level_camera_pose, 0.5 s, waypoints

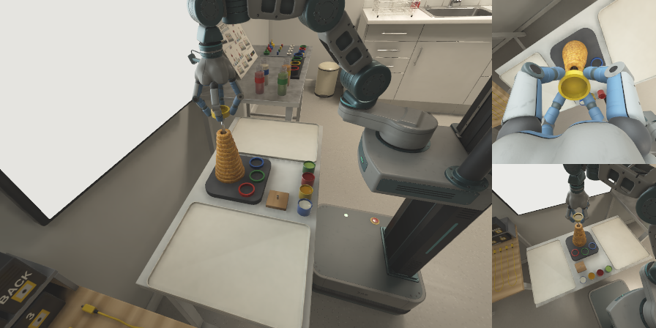R -100 339 620, 0 100 -2, 100 0 1, 51, tips 0 -35 157, 35 0 157, 0 36 158, -35 0 157. Base. Camera 632, -4 67 74, 100 6 0
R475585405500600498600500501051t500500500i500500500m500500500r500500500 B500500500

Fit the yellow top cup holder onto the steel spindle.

R475587405500600498600500501036t500512496i481501492m500480493r518501493
